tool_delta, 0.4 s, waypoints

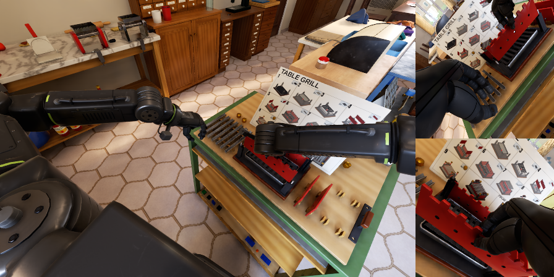R 212 473 344, 0 100 7, 76 -5 65, 0, tips 13 32 105, 19 45 106, 6 45 104, -9 36 47, -18 35 43. L -38 425 377, 9 99 4, -90 10 -43, 16, tips 13 -25 104, 20 -53 105, 5 -54 105, -8 -34 55, -18 -33 50. Base. Head 29 49. Camera 639, 0 75 66, 100 0 0

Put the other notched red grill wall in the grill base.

R497499505t502513495i498492497m499494496r500500500l500500500 L500500500500500500501t500499501l500500500 B500500500
